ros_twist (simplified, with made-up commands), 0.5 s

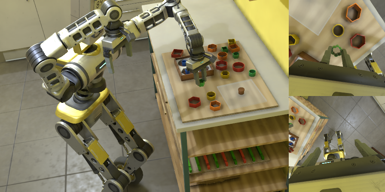R 315 -132 417, 0 0 -100, 0 -100 0, 110. L 443 271 87, 12 -5 -99, -36 -93 0, 32. Base. Camera 1130 -1105 1247, -47 63 -62, 85 52 -11

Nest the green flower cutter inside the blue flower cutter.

right_twist: {linear: {x: 0.000, y: 0.000, z: 0.000}, angular: {x: 0.00, y: 0.00, z: 0.00}}
right_gripper: {position: 0.110}
left_twist: {linear: {x: -0.101, y: 0.238, z: 0.000}, angular: {x: 0.00, y: 0.00, z: 0.06}}
left_gripper: {position: 0.029}
cmd_vel: {linear: {x: 0.000, y: 0.000}, angular: {z: 0.000}}
